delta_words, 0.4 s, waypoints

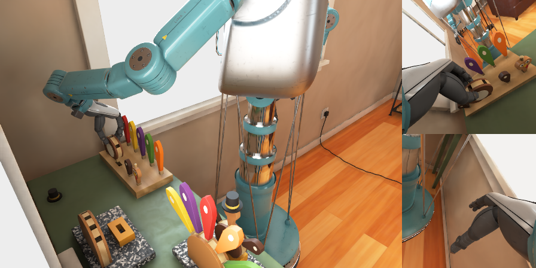R 296 644 1247, 0 100 0, -100 0 5, 96, tips 15 -12 123, 21 106 124, 4 106 125. L -292 456 771, -1 100 -1, -73 -1 -68, 20, tips 15 -27 124, 21 -62 125, 4 -63 125. Base. Camera 1336, -1 50 86, 100 2 0

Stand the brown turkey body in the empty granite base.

R right 0 L left 7 up 49 near 48 ccw 26 close 15t501488497i499507498m500504498
